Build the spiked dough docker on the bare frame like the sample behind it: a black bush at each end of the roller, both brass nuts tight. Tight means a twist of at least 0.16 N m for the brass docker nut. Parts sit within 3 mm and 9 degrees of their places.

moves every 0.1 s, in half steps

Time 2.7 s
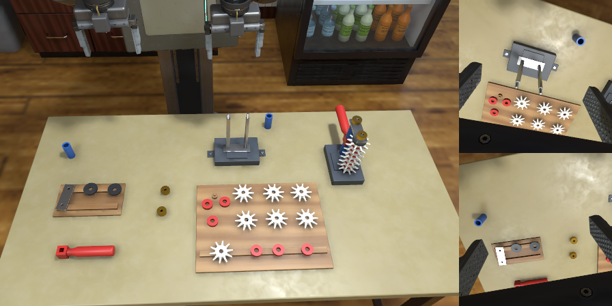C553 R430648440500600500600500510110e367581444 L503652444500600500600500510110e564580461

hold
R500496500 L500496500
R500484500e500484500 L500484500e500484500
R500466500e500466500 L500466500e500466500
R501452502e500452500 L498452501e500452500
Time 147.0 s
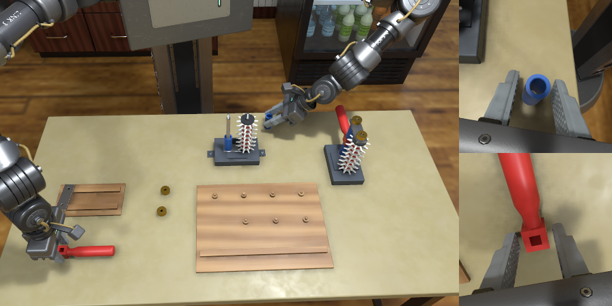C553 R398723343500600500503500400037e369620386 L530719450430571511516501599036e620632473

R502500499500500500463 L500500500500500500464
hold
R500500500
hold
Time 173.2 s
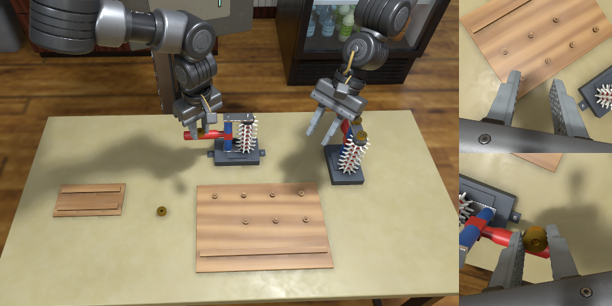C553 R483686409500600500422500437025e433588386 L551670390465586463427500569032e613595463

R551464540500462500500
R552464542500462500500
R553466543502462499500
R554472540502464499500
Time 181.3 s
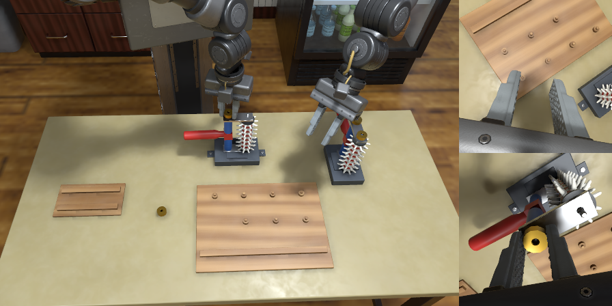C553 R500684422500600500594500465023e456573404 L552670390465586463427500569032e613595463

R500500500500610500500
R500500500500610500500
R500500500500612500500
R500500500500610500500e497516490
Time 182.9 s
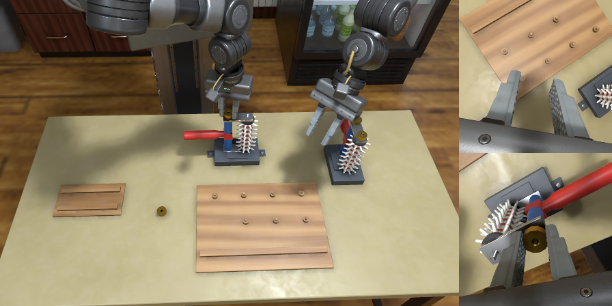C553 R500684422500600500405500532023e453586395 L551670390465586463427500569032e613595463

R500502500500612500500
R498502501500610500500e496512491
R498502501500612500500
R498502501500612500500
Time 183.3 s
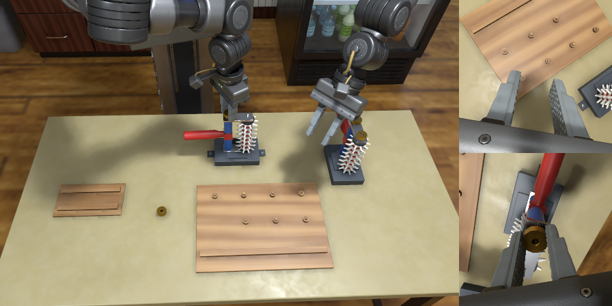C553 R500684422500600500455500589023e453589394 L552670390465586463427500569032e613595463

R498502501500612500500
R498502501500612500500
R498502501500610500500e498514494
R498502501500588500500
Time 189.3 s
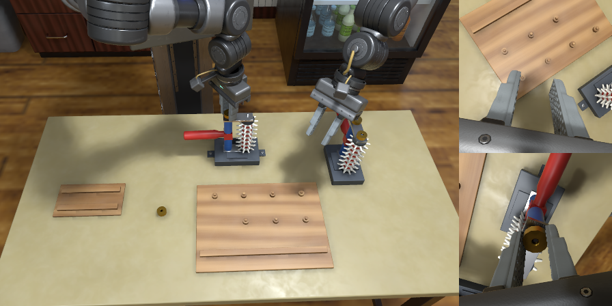C553 R500685422500600500447500585023e453590393 L552670390465586463427500569032e613595463

R497502500500610500500e498514494
R497502500500610500500
R497502500500612500500
R497502500500604500500
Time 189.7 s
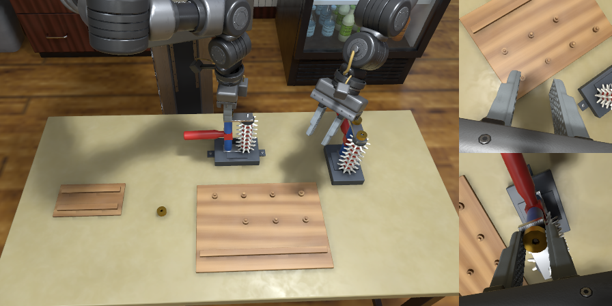C553 R500685422500600500521500598023e452593392 L552670390465586463427500569032e613595463

R497502500500568500500
hold
hold
hold
R498502501500492500515
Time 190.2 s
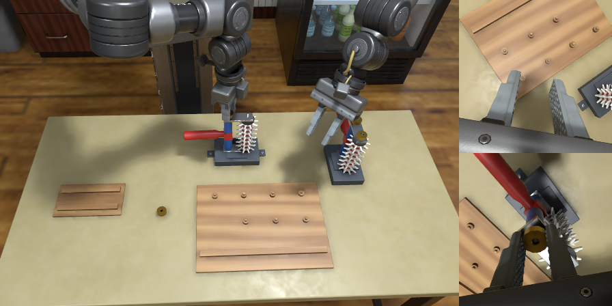C553 R500685422500600500541500591023e452595392 L552670390465586463427500569032e613595463

R498502501500478500510
R497502500500444500500e501486504
R500500500500410500500
R500498500500392500500
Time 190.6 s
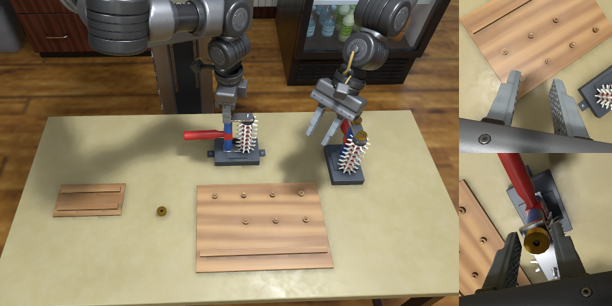C553 R500685422500600500507500600033e452593392 L551670390465586463427500569032e613595463

R501498502500390500500
R498500501500390500500
R498500501500390500500e504480509
R500500500500388500500
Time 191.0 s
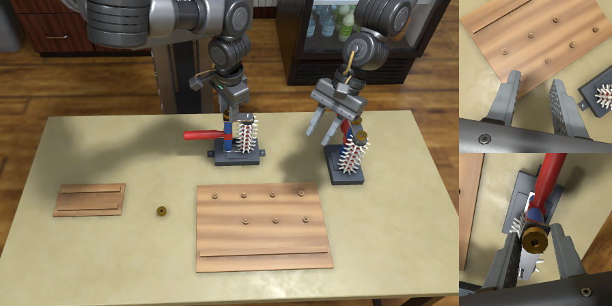C553 R500685422500600500436500577033e453590393 L551670390465586463427500569032e613595463

R500498500500390500500
R500500500500390500500
R500500500500390500500e501482509
R499500498500390500500
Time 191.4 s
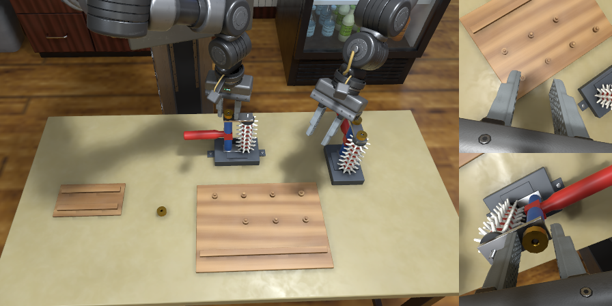C553 R500685422500600500400500510033e453587395 L552670390465586463427500569032e613595463

R500500500500390500500
R500498500500390500500e501482509
R500500500500390500500
R500500500502390499500
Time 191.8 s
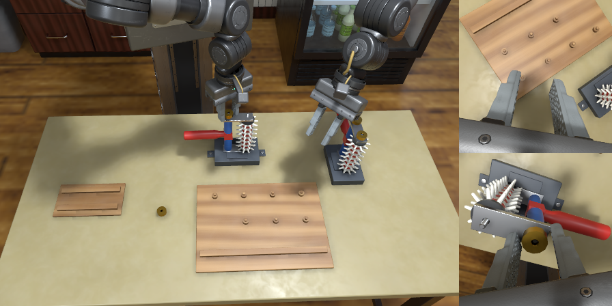C553 R500685422499600500422499438033e454583397 L551670390465586463427500569032e613595463

R500500500502390499500e503482510
R500500500500390500500
R498498501499390498500
R498498501500390500500
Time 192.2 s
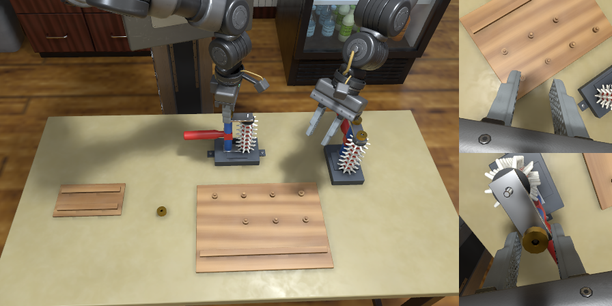C553 R500685422500600500488500401033e455580399 L551670390465586463427500569032e613595463

R500500500500390500500
R500500500500390500500e505482514
R499500498500390500500
R500500500500390500500
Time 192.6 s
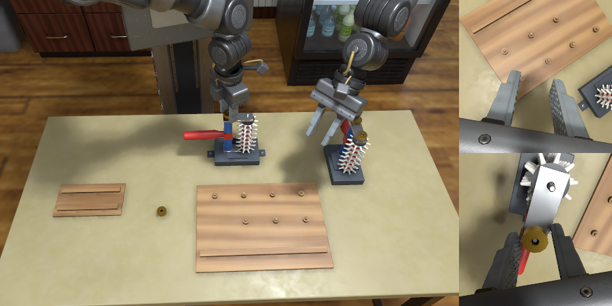C553 R500685422500600500560500420033e456577402 L551670390465586463427500569032e613595463

R500500500500388500500e505484514
R500498500500390500500
R498500501500396500500
R498500501502434499500
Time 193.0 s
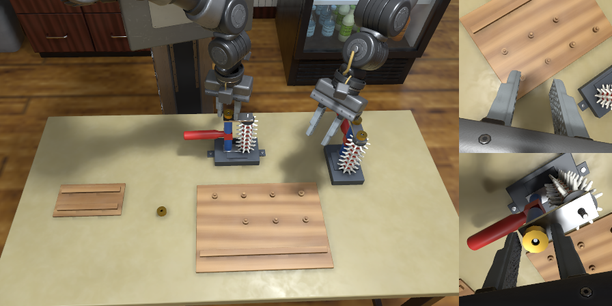C553 R500685422500600499599500484033e457574404 L551670390465586463427500569032e613595463

R500500500500474500500
hold
R500500500500500500500
hold
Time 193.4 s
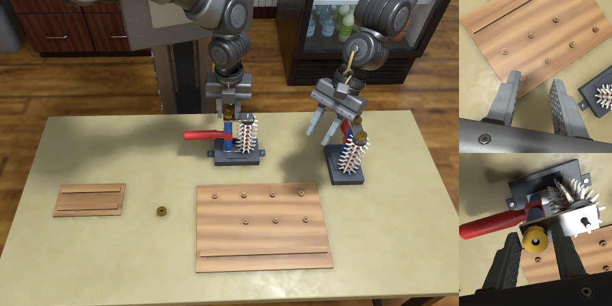C553 R500685422500600500600500496033e457573404 L552670390465586463427500569032e613595463

hold
R500500500500544500467e500502497
R500500500500588500500
R500500500500610500500
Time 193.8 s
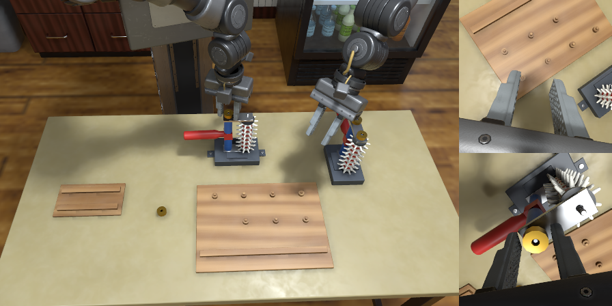C553 R500685422500600500591500459026e456574404 L551670390465586463427500569032e613595463

R500500500500612500500
R498500501500612500500e495514489
R500500500500612500500
R500500500500612500500
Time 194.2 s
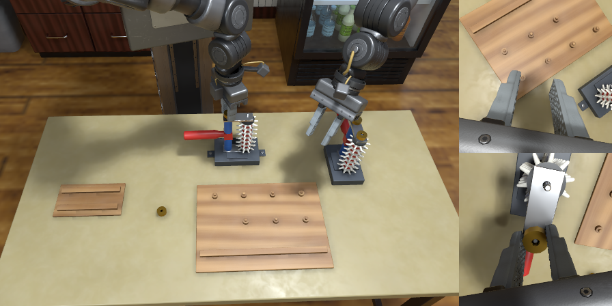C553 R500685422500600500536500407023e455578401 L552670390465586463427500569032e613595463

R500500500500612500500e496514488
R500500500500612500500
R500500500500612500500
R500500500500612500500
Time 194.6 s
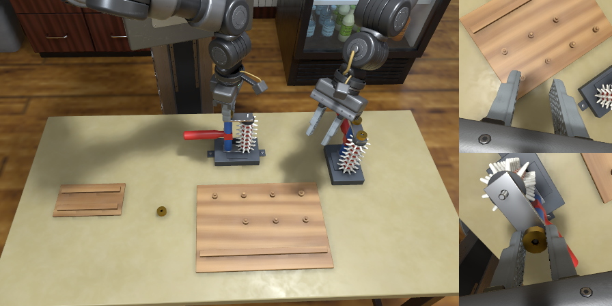C553 R500685422500600500459500409023e455581398 L552670390465586463427500569032e613595463

R500500500500612500500e496514491
R500500500500612500500
R500500500500612500500
R500500500500612500500e496514491
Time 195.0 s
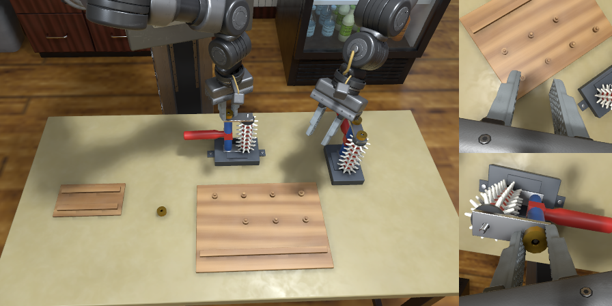C553 R500685422500600500407500464023e454585396 L552670390465586463427500569032e613595463

R500500500500612500500
R499500498500612500500
R499500498500612500500
R499500498500612500500e497514492
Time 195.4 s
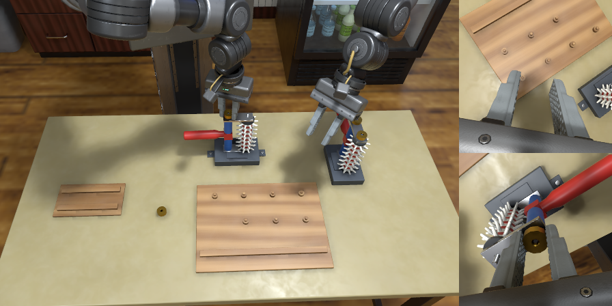C553 R500685422500600500408500540023e453588394 L552670390465586463427500569032e613595463

R499500498500614500500
R499500498500612500500
R497500500500610500500
R497500500500612500500e499512496
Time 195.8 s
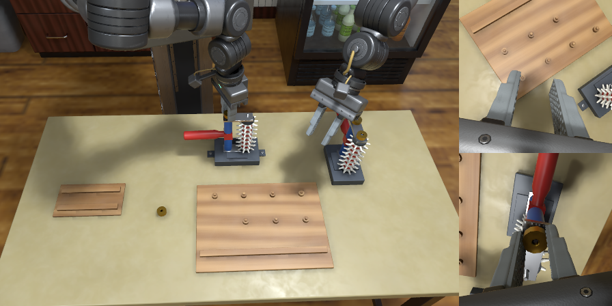C553 R500685422500600500463500593023e453591393 L552670390465586463427500569032e613595463

R497500500500612500500
R497500500500612500500
R497500500500606500500
R498500501500568500500
